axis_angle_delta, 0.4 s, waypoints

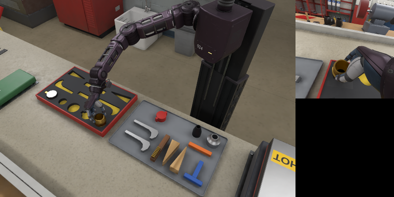R 659 -119 67, -2 52 -85, 100 8 2, 31, tips 12 7 105, 12 62 105, 5 38 53, -8 36 47, -18 35 42. Base. Camera 861 504 849, -42 -54 -73, -78 62 0

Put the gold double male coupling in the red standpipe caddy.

position: -0.1 0.0 -0.3; rotation: 0.96 -0.25 0.15 0.1; gripper: 1.5; thumb: 0.1 1.5 -0.1; index: 0.3 -1.4 -0.3; middle: 0.0 0.0 0.0; ring: 0.0 0.0 0.0; little: 0.1 -0.1 0.1
base: 0.0 0.0 0.0
